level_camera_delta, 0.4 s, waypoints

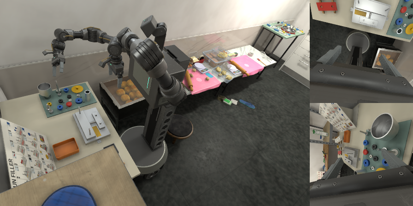R -541 920 1087, 15 57 -81, -64 68 36, 110. L -110 714 856, 0 100 0, -54 0 84, 110. Base. Camera 1118, 12 71 70, 99 -17 0

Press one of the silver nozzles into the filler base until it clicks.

R518504355512472507500 L501500500500500500500 B500500500
